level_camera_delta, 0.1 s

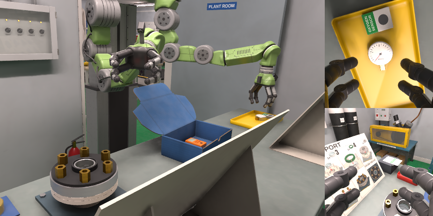R -68 86 610, -13 25 -96, -99 0 13, 60, tips 19 -38 147, 18 37 147, -18 37 146, -18 -38 146. L 505 297 1230, -1 100 0, 50 1 -86, 60, tips 18 38 147, 18 -38 146, -18 -38 147, -18 38 146. Base. Camera 1269, 1 27 96, 100 -5 0

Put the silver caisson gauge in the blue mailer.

R500500500500500500501t500500500i500500500m500500500r500500500 L504500504500498499501t500499500i500500500m500500500r500501500 B500500500
